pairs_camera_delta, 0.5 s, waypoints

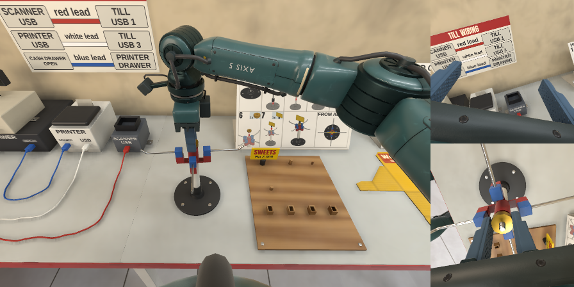R -55 -4 489, 0 74 67, -4 -67 74, 27. L -362 -115 266, 18 -60 78, 88 45 15, 110. Base. Head 0 42. Camera 538, 0 -74 -67

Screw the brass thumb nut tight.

R: position x=+0 y=+1 z=+0 rotation rx=+0.2 ry=+47.4 rz=+41.8 grip=-27 | L: position x=+0 y=+0 z=+0 | base forward=+0 left=+0 turn_left=+0.0 | head pan=+0.1 tilt=-0.1
